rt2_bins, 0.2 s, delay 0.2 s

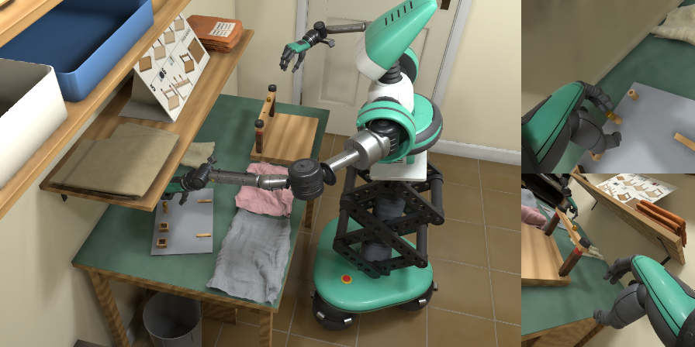R 478 -415 163, 31 40 -86, 52 69 51, 52, tips 15 13 124, 24 81 125, 6 81 125, -10 40 66, -22 39 60. L 710 382 76, 17 -3 -98, -97 18 -18, 41, tips 15 -19 124, 24 -75 126, 6 -75 125, -10 -40 66, -21 -39 59. Base. Camera 133 1469 1286, 18 -72 -67, -97 -25 0

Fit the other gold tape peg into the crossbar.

0 128 128 128 128 128 128 116 128 128 128 128 128 128 128 128 128 128 128 128 128 128 128 136 129 127 128 128 128 145 128 128 128 128 128 128 128 128 128 128 128 128 128 128 128 128 128 128
